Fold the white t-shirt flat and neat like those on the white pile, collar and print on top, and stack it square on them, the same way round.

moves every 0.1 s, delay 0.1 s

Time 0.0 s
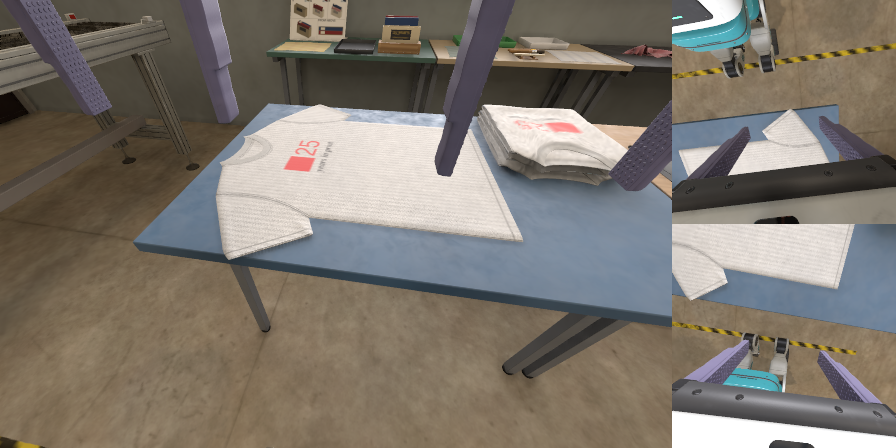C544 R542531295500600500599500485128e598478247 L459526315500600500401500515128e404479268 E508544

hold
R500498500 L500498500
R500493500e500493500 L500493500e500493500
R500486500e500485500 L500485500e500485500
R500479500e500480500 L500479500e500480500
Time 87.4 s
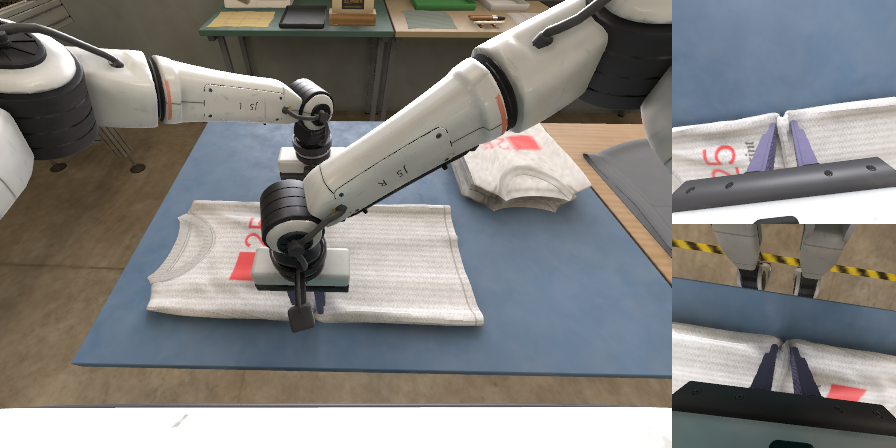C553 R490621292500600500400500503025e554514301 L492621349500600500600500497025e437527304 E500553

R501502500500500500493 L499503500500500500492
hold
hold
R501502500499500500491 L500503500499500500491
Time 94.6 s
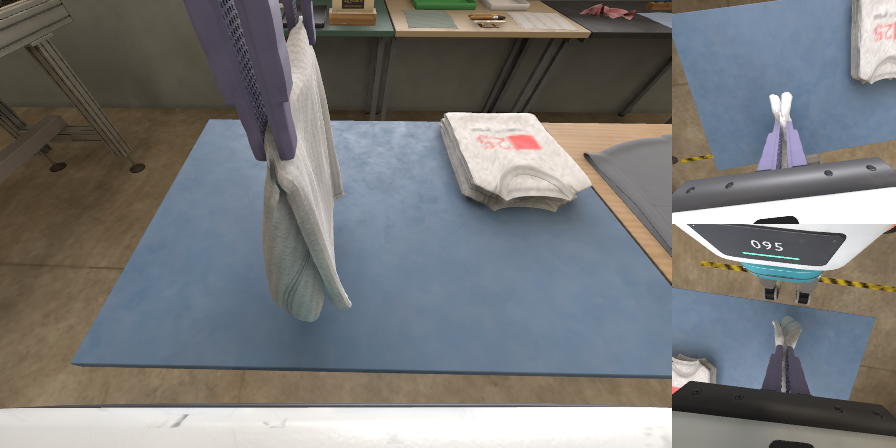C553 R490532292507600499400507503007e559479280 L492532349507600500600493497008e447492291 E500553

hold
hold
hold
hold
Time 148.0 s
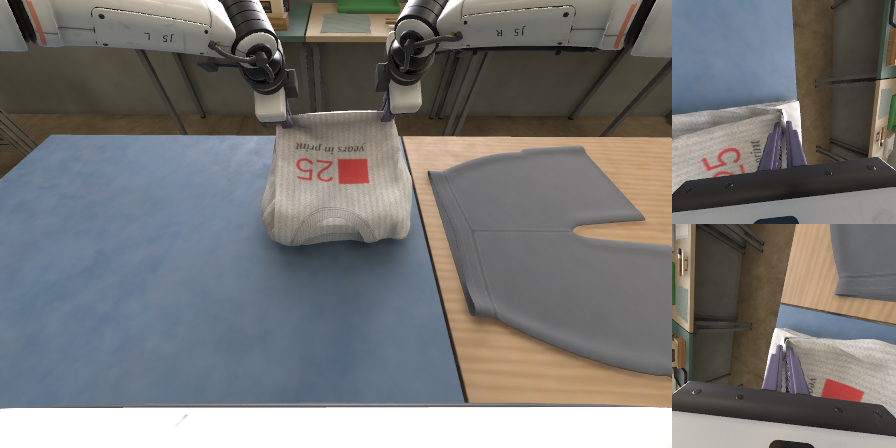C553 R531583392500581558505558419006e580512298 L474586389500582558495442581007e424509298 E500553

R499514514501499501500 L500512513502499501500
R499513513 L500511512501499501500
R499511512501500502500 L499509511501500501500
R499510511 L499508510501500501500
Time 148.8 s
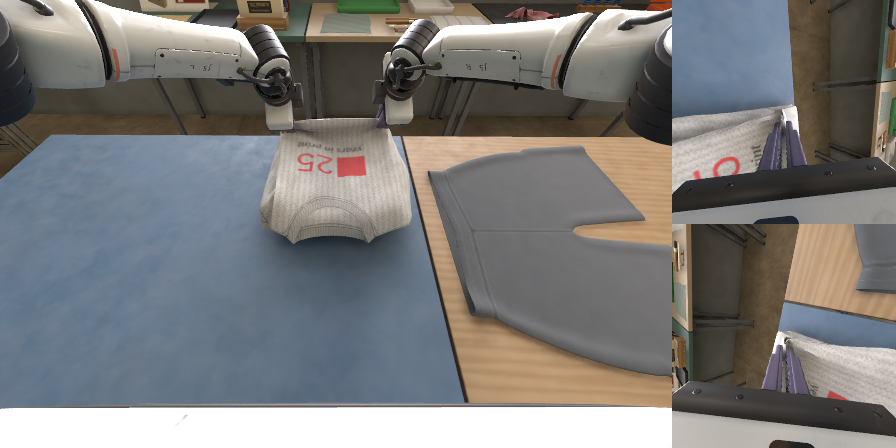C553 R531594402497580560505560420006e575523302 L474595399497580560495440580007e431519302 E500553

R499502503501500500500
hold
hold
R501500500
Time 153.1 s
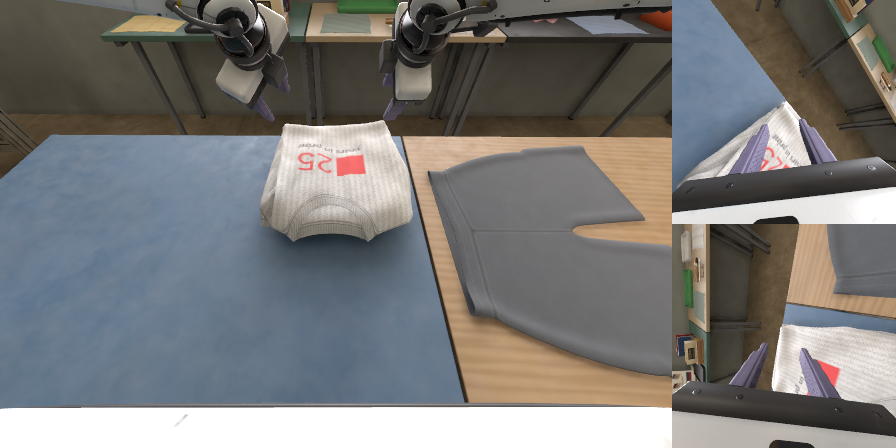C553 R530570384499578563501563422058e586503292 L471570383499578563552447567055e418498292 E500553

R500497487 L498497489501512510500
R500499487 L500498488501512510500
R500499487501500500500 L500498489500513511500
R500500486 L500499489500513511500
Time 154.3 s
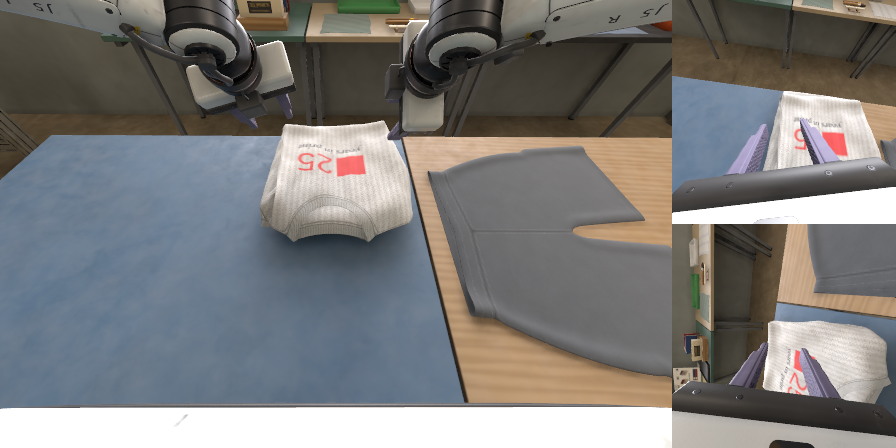C553 R530570365499574567500567426058e593497286 L471570367500575566597485518059e411494285 E500553

R500502485501500500500 L500503488501513512500e495500497
R500503485501500500500 L501502487501513512500e493505499
R500503485502500500500 L500502487501513512500
R500503485502500500500 L500503487501513513500
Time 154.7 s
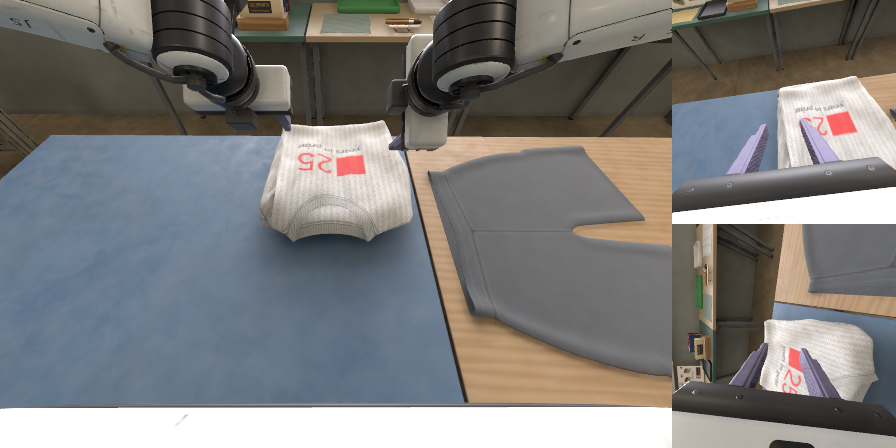C553 R530571359499573569501569427058e595496284 L471570362499573568600503498059e409493284 E500553

R501504485 L501502487501513513500
R501505486502501500500 L501503488501513512500
R500505486 L500503488501513512500e496501498
R500505485502500500500 L500503487501513513500e494505500
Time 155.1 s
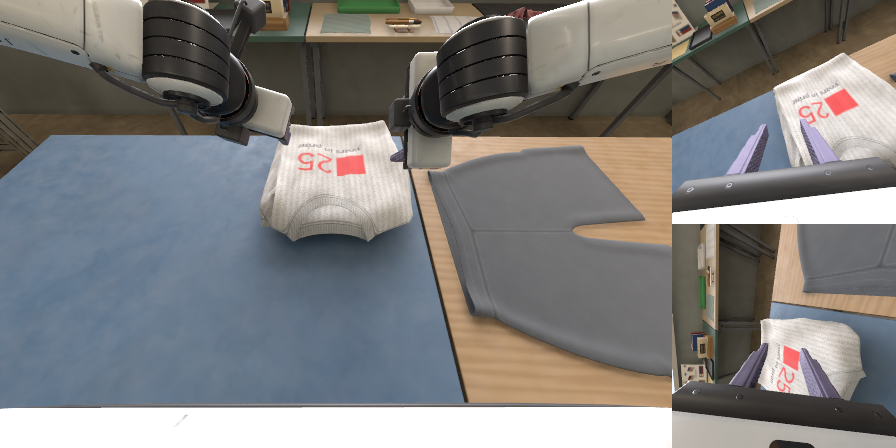C553 R530572352499570571500571430058e597496283 L471571356499572570595522478059e408492283 E500553

R500505485502500500500 L500503487501513513500
R501506486502500500500 L500504487501513513500
R500507486502500500500e497499501 L500504488501513513500
R500508486502500499500 L500505488501512513500
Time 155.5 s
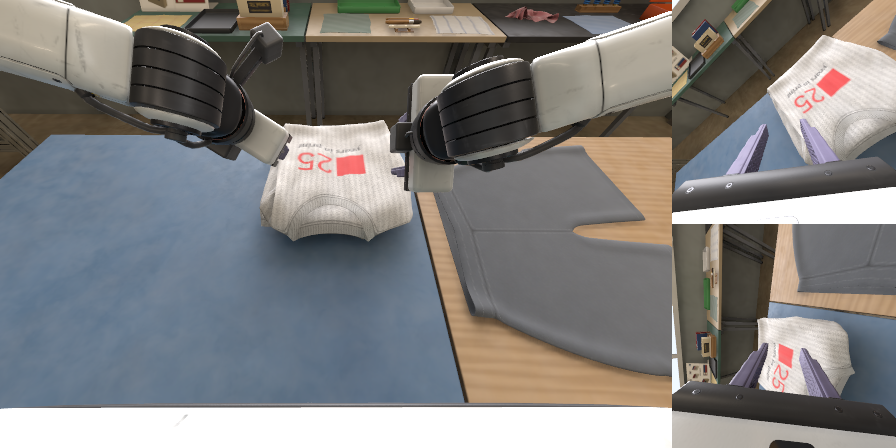C553 R530574346499568573500573432058e597496283 L471573351499570571583541461059e407492282 E500553

R500507487502500499500 L500505488502512513500e501500501
R500507488502500500500 L500506488502512513500e498505503
R500508488 L500506488501512513500e500503503
R501508489501500500500 L501506488501511512500e504498501
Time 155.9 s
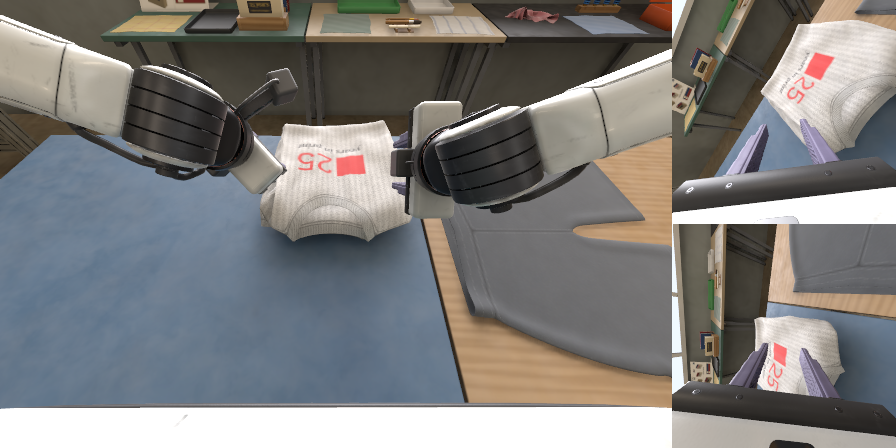C553 R530577340499565576500576435058e596496284 L471575345499568573564557448059e407492282 E500553

R500508489502500500500 L501507488502510511500e507496501
R500508490 L500507488502510511500e507497501
R500509491501500500500 L500507488502509511500e503503505
R500509491501500500500 L500508488501508510500e500509507
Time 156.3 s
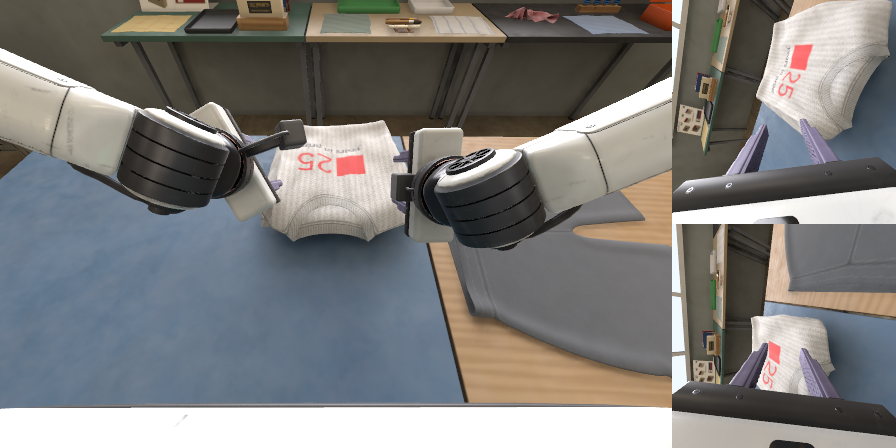C553 R530581335499564577500577436058e594498286 L471578340500566575544568441059e410491283 E500553

R500509491502500500500 L500508489501507509500e502507507
R500510491 L500509489502507508500e507503506
R501510493501500500500 L501510490502506507500
R500506496 L500506494501503504500
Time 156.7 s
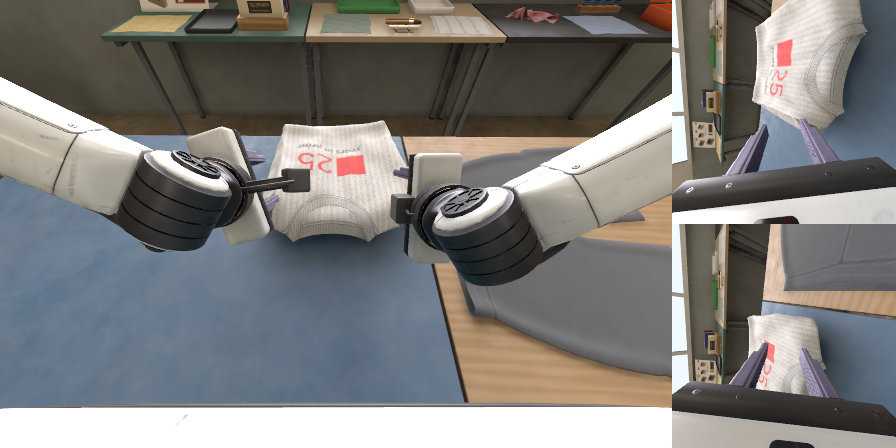C553 R530585332499562579500579438058e592501289 L471581335499564577527575439059e411494285 E500553

L500502498
hold
hold
R500505497501500500500 L500506495500503503500
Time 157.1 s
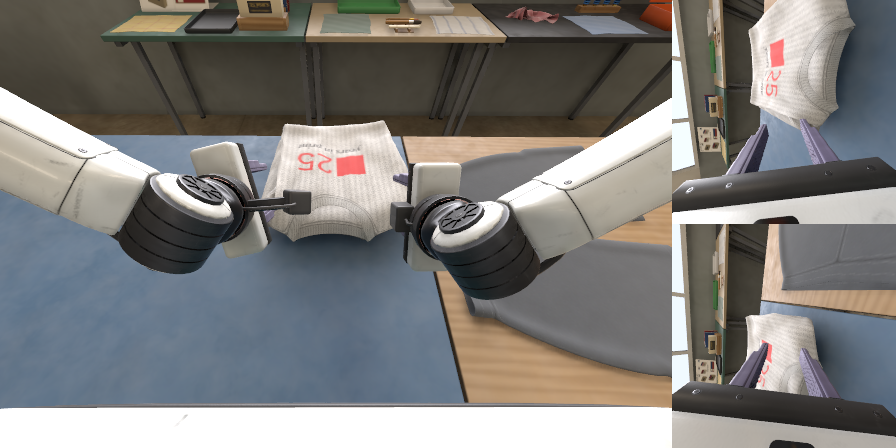C553 R530587330499561579500579439058e591502290 L471583333499563578522576439059e413494287 E500553

R500510494 L500512491501505506500
R501511493501500500500 L500515490502505507500
R501511494 L501516489502505506500
R500511494501500500500 L501516489501505506500
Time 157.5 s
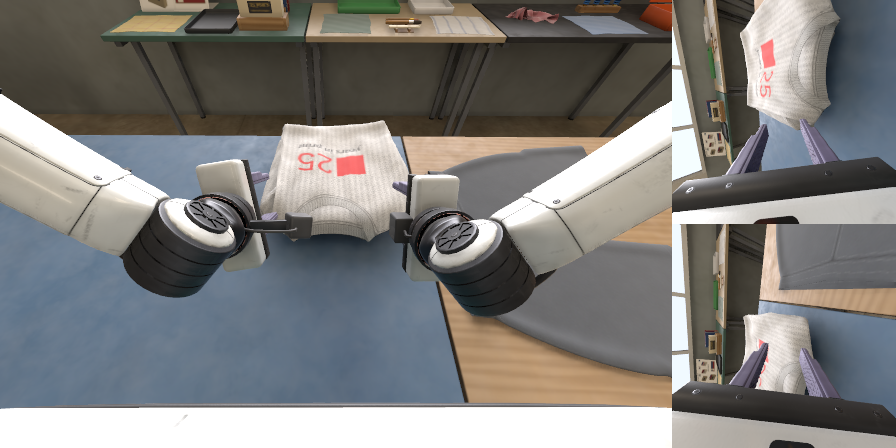C553 R531590328499560580500580440058e589505292 L471587330499561579514578439059e416496289 E500553

R499510494 L500516490501504506500e518509511
R500511494501500500500 L500516491502503505500e519510512
R500510495 L500514492502503504500
R500506497501500500500 L500509495
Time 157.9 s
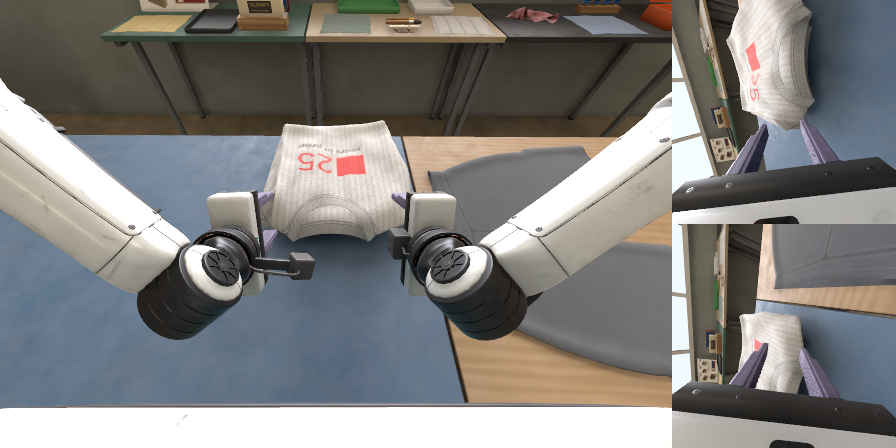C553 R530595326499559580500580441058e586509295 L471594326499559580503580441059e424500294 E500553

hold
hold
hold
R500504499 L500504499
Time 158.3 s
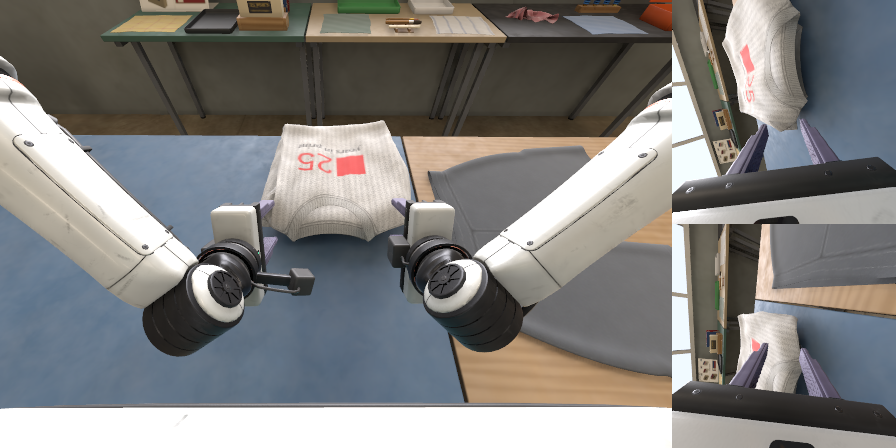C553 R530596325499559581500581441058e585511296 L471596325499559581501581441059e426503296 E500553

R500508498502500500496 L500508497501500501495
R499513496503500500500e484515508 L501512496503500501500
R499516495503500500492 L501515495504500500491
R499518494504500499500 L501519494504500500500
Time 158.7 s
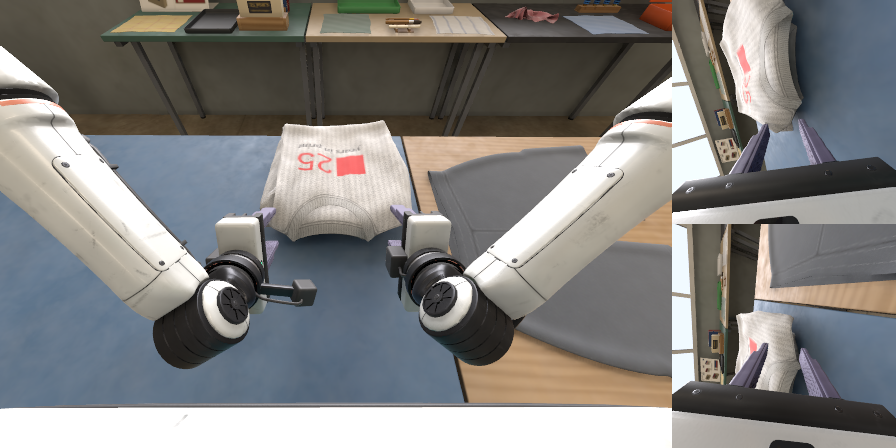C553 R530600324499556583500583444051e582515298 L471600323499556583500583444050e429507298 E500553

R500520494504500500496 L502520493504500500496
R499519494504500500500 L502518493504500500500
R499517494504500500500e480521506 L501516494504500500500
R499514495503500500500e477512504 L501514495503500500500
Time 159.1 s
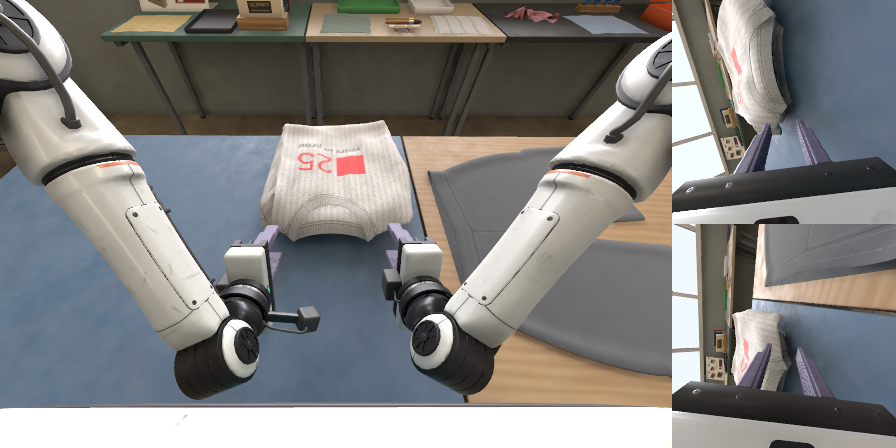C553 R530609321499551586501586449047e575526302 L472608320499551586500586449046e437519303 E500553

R499510496502500500500e479507502 L501510496502500500500
R500506498e487502501 L501505498
Re496500500
hold
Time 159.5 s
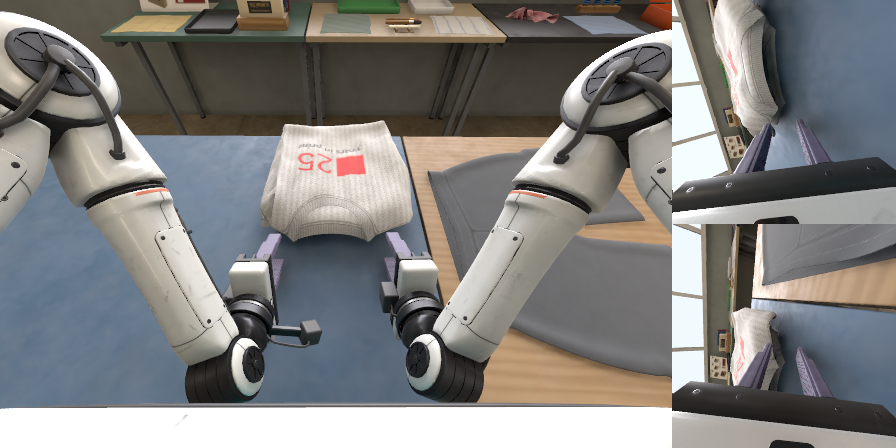C553 R530612320499549587501587451047e567529303 L472612319499549587500587451046e441527304 E500553

hold
R500498500500500500504 L499499501500500500503
R501496501500500500512 L499497501500500500512
R501495503 L499495502
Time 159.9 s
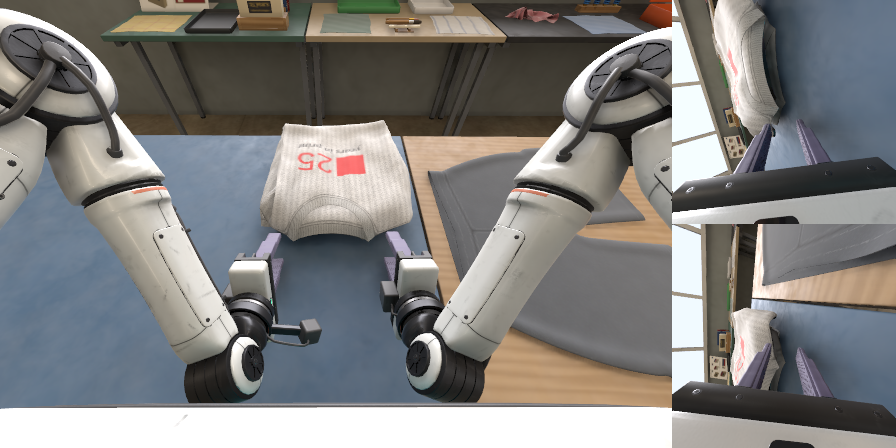C553 R530612320499549587501587451047e567529303 L472612320499549587500587451046e441526304 E500553

R501494504500500500522 L499494503500500500522
R501493505 L499493505
R501493505500500500506 L499493506500500500512
R500494506 L499495506
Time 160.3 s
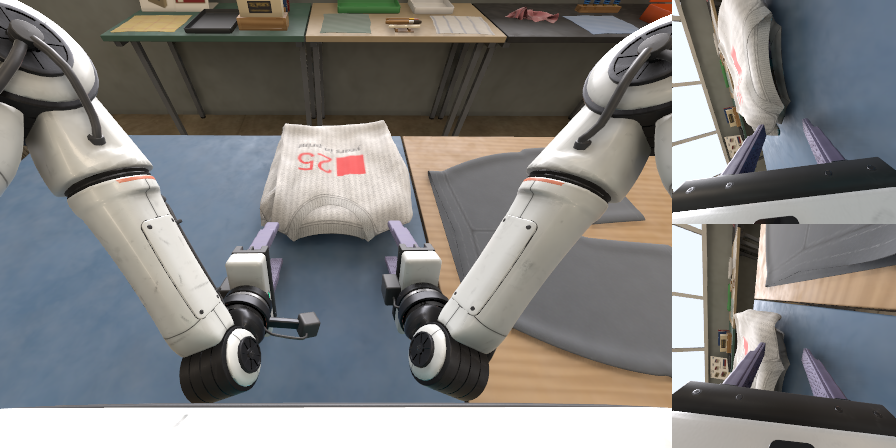C553 R530609322499549587501587451075e569526303 L472609321499549587500587451075e439523304 E500553

R500496508 L499496508
R501498510 L499498510
R502499512500500500503 L498499512500500500503
R502500514 L498500514
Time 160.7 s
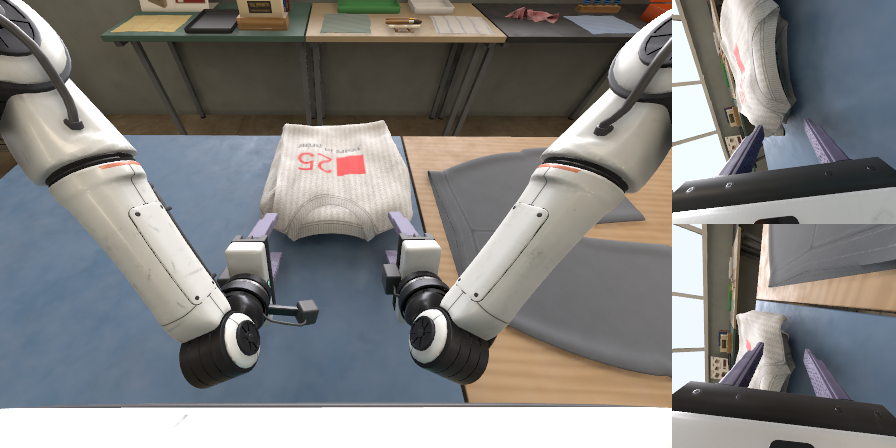C553 R531607326499549587501587451078e571522302 L471607325499549587500587451078e437520303 E500553

R501500515 L498500515
R501500516 L499500515
R500500516 L499500516
R500500516 L499500516
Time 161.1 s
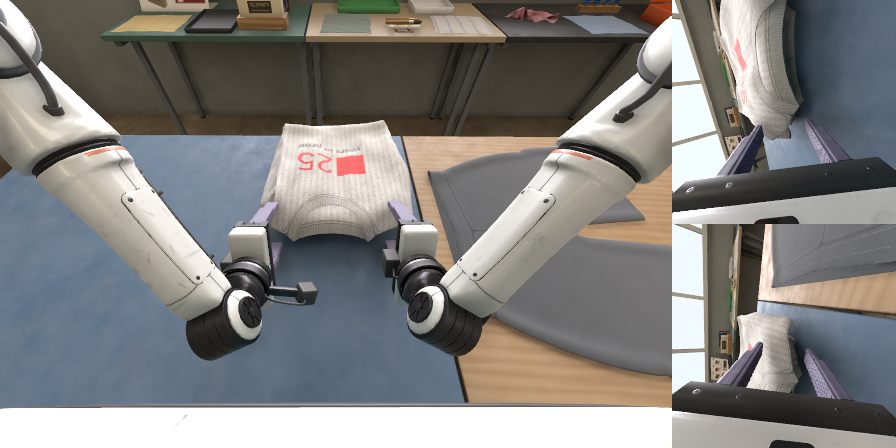C553 R531607332499549587501587451077e574520301 L471608332499549587500587451078e434517302 E500553

R500499517 L500499517
R500498516e501493498 L500498516
R500497513500500500497 L500497514500500500497
R500496508 L500496508
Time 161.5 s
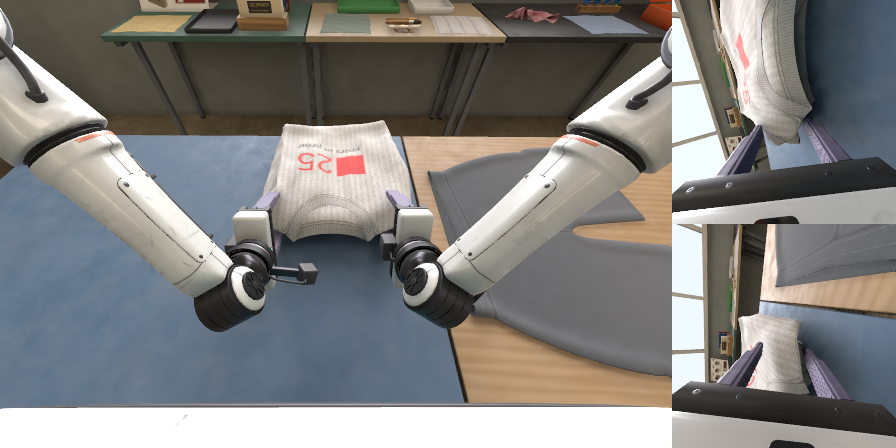C553 R531607339499549587501587451077e576517300 L470607339499549587500587451078e431515301 E500553

R500495504 L500494504500500500487
R499492502 L500492501
R499490501501500500481 L500492500500500500490
R500492499 L500493499500500500490
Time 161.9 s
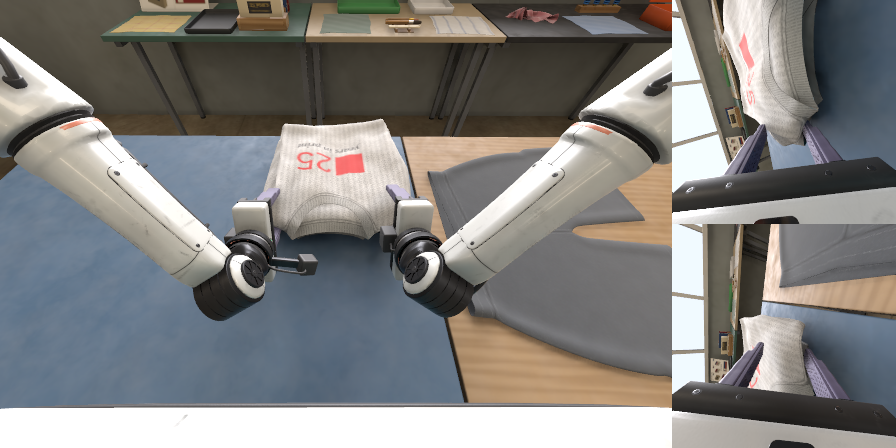C553 R531605341499549587501587451065e576515300 L470605340499549587500587451058e430512300 E500553

R500494498500500500495 L500495498500500500492
R500496498 L500496497
R500497498
L500499499
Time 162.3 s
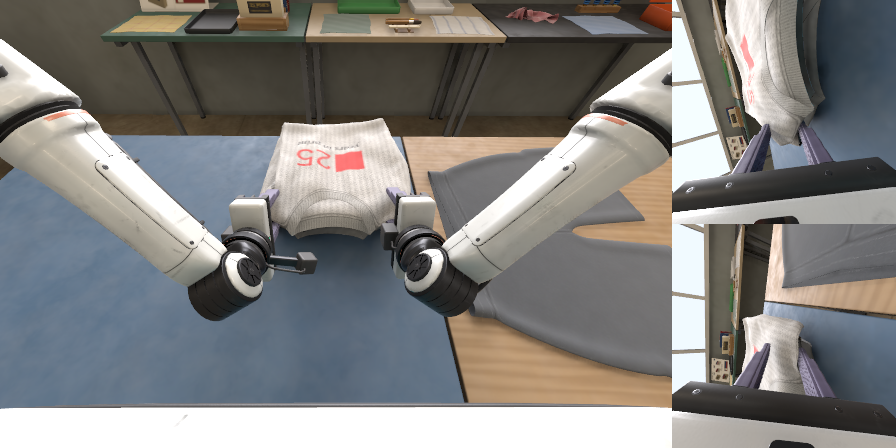C553 R531602340500549587501587451051e577513299 L470602339499549587500587451050e429510299 E500553

hold
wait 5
R500500500501500500497 L500500500501500500497
R500500500502500500492 L500500500501500500492
R500501500 L500501500502500500500
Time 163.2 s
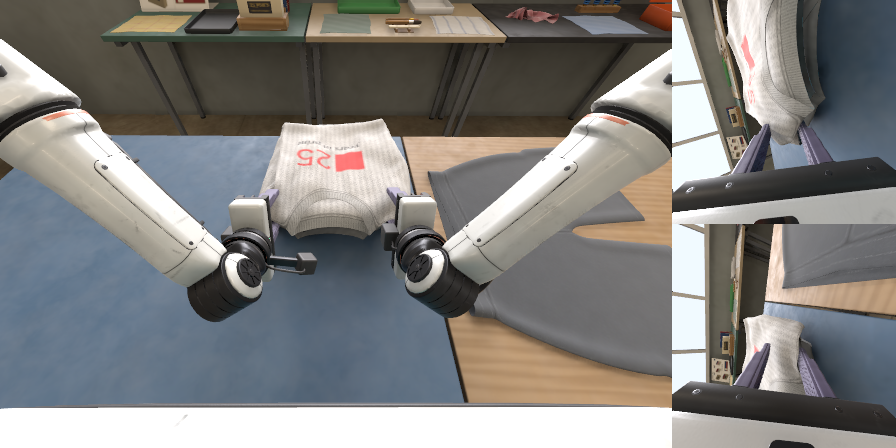C553 R531602340500549587501587451051e577513299 L470602339499548587500587452050e429510300 E500553

R499501500502500501484 L501501500502500500490
R500501500503500501500 L500502500502500500493
R500502500502500500490 L500502500502500500490
R500502500502500500500e494502502 L500503501502500500491
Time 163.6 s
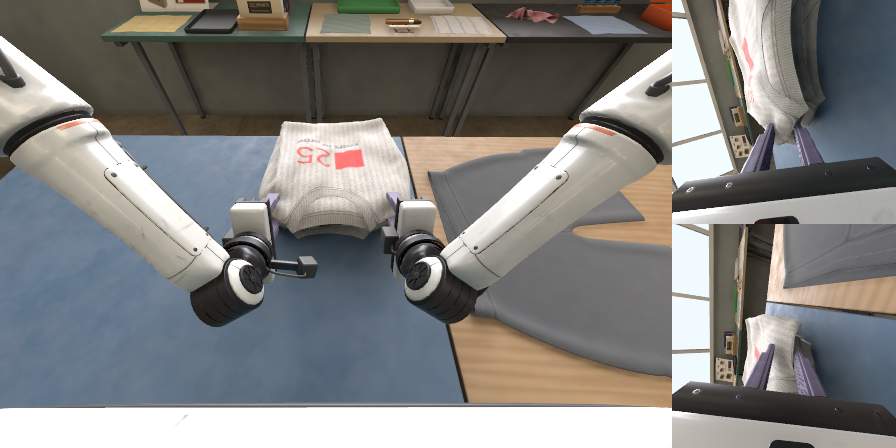C553 R531603340499546589500589454035e576515300 L470603339499546589500589454035e430512300 E500553

R500502501501500500493e493501501 L500503501501500500490
R500502502 L499502501
L500501501500500500497
L500500501
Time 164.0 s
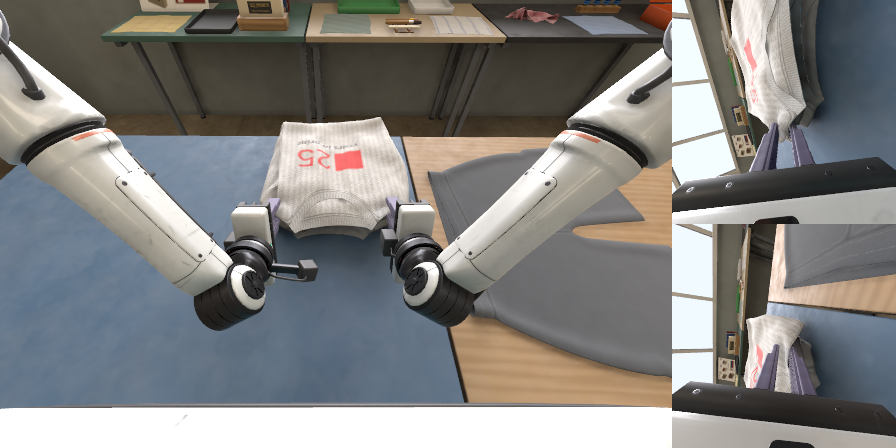C553 R531604341499544590501590456019e574516300 L470604340499545589500589455020e431514301 E500553

hold
R500500500500500500495 L500500500500500500497
L500500500
L500500500500500500497
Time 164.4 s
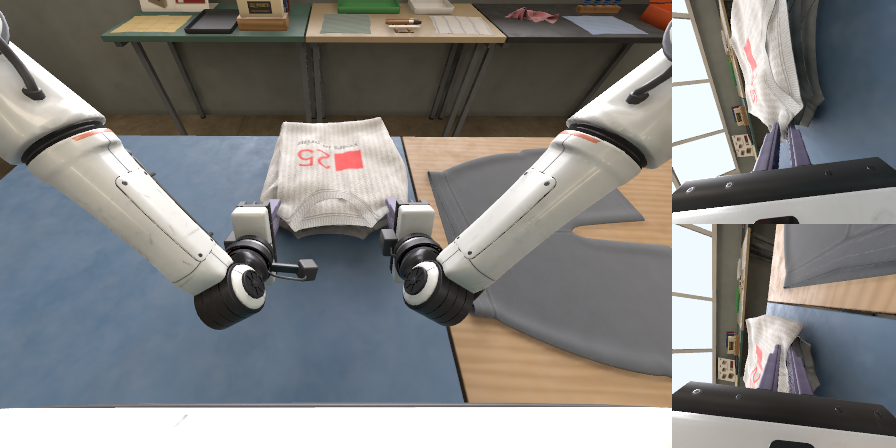C553 R531604341499544590501590456014e574516300 L470604340499545590500590455014e431514301 E500553

hold
R500500500500500500486 L500500501500500500494
L500500501500500500494
L500500500
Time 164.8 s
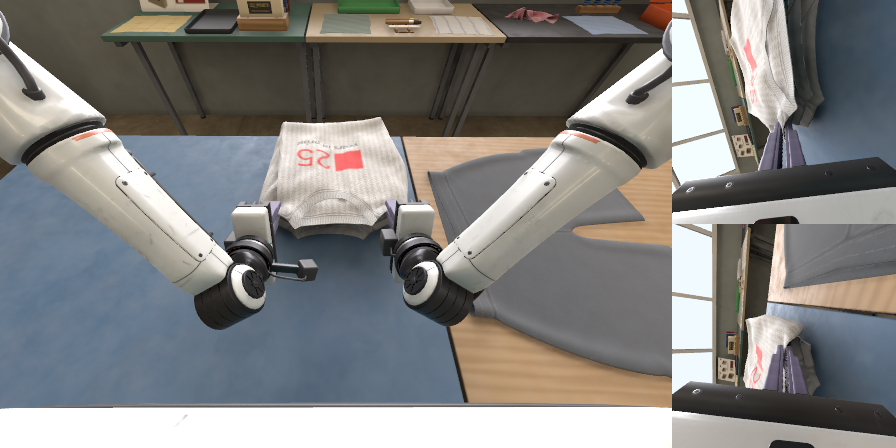C553 R531604341499544590501590456003e574516300 L470604340499545589500589455006e431514301 E500553

hold
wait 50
R500496501 L500495500
R500490501499500500500 L500490501499500500500
R500485501498500500500 L500485502498500500500
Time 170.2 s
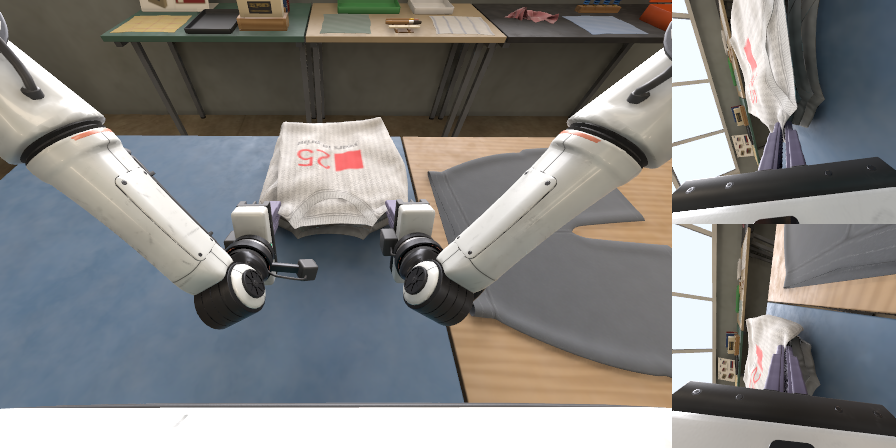C553 R531603341499544590501590456003e575515300 L470603340499545589500589455006e431513301 E500553

R500481502497500500500 L500482502497500500500
R499480503 L500480503
R500481504498500500500 L500480504498500500500e484484489
R500484504 L500484503e483491491
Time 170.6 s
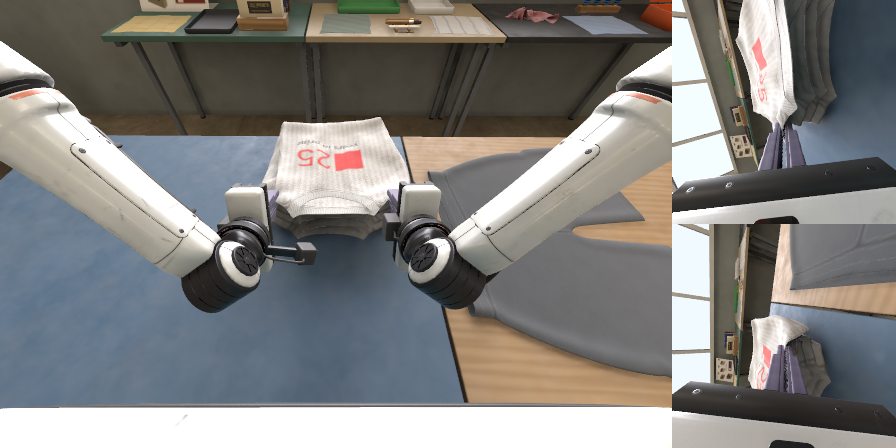C553 R531596342499547588501588453003e578507297 L470596341499547588500588453006e427505297 E500553

R500488503e508492494 L500488503e486496495
Re505498498 L500493502
R500498501
hold
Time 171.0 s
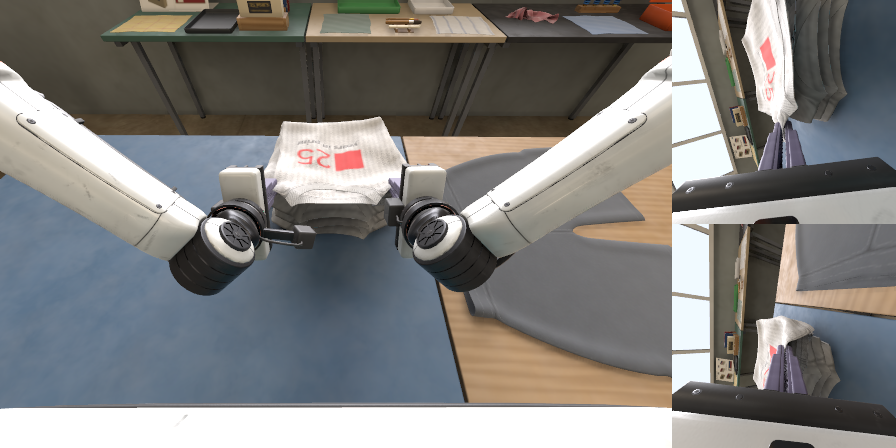C553 R531590343499549587501587451003e582503294 L470590342499549587500587451006e421502294 E500553

hold
hold
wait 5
R500501504499500500500e505502500 L500501501
R499502509497500500500e509506500 L500503501499500500500
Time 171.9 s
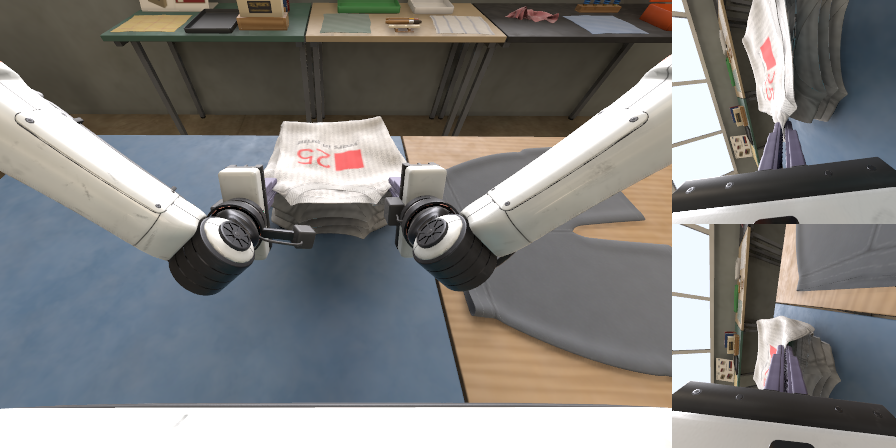C553 R531590343499548588501588452003e582502294 L470590342499549587500587451006e421502294 E500553

R498503514496500500500e513509500 L500505502e495505501
R497505517496500500500e514513501 L500506502498500500500e492509501
R497508518496500500500e512515502 L500508502e492511502
R498509518495500500500e507510502 L500509502499500500500e493511503
